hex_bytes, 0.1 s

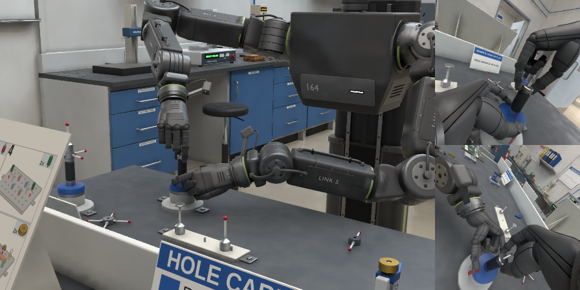R -76 304 1137, 0 100 0, 11 0 -99, 4, tips 6 27 105, 19 50 106, 6 38 60, -8 34 54, -18 34 48. L -67 361 1135, -64 41 65, 71 2 70, 23, tips 18 -16 105, 17 -64 105, 5 -38 53, -8 -36 48, -18 -35 43. Base. Camera 416, 0 24 97, 100 -1 0

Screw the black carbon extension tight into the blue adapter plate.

800800800800800800FFF7FF80C7F17F37FD7FD800800800800800800800800800800800800800800800E95800800800800800800800800800800800800800800800800800800
